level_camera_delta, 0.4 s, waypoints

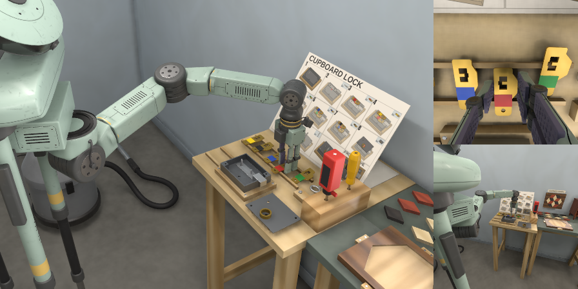R 223 904 1174, 1 100 0, 53 0 -85, 33. Base. Camera 932, 0 58 82, 100 0 0

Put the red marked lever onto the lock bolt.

R496471498500506500490
